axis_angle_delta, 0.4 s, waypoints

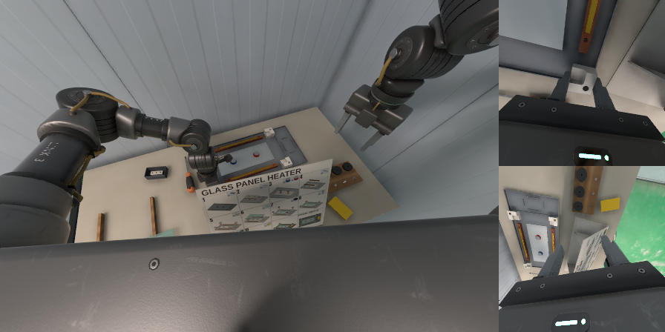R 388 -299 1198, 0 0 -100, -79 -62 0, 70. L 410 124 896, 0 0 -100, -96 -29 0, 42. Base. Camera 117 -4 1550, 49 -3 -87, -6 -100 0

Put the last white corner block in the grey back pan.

right position: 0.0 0.0 0.0
left position: 0.0 0.0 -0.8; rotation: 0.62 -0.14 0.77 0.2; gripper: 3.2
base: 0.0 0.0 0.0
